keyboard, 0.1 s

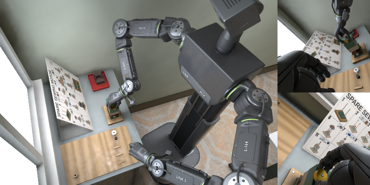R -59 1068 604, 0 100 0, -98 0 -19, 16, tips 9 26 104, 21 53 105, 6 56 105, -8 35 47, -18 34 43. L 61 963 317, -21 96 20, 69 29 -66, 19, tips 13 -23 105, 20 -55 106, 6 -55 105, -8 -34 55, -18 -33 50. Base. Camera 1220, 6 83 55, 100 -8 0

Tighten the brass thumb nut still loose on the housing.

R> x15 thumb -5 -15 6 index 2 7 3 middle 0 9 4
